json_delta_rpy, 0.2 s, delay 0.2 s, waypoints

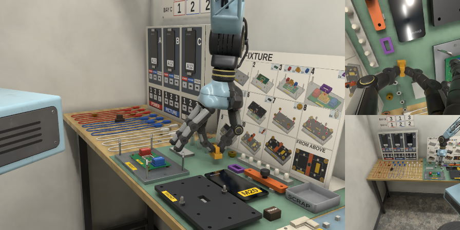R 675 -127 55, -5 6 -100, -68 73 8, 5, tips 0 -16 175, 30 112 167, 0 12 177, -30 110 169. Base. Camera -135 -482 350, 83 50 -23, 52 -85 0

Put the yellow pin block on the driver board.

{"arm": {"position": {"x": -42.2, "y": 58.7, "z": 31.6}, "rotation": {"roll": 3.0, "pitch": 1.1, "yaw": 4.3}, "grip": 0.00, "thumb": {"thumb_x": 0.0, "thumb_y": 25.2, "thumb_z": -12.9}, "index": {"index_x": 0.0, "index_y": -12.6, "index_z": 7.8}, "middle": {"middle_x": 0.0, "middle_y": -38.7, "middle_z": -23.3}, "ring": {"ring_x": 0.0, "ring_y": -1.0, "ring_z": 0.8}}}
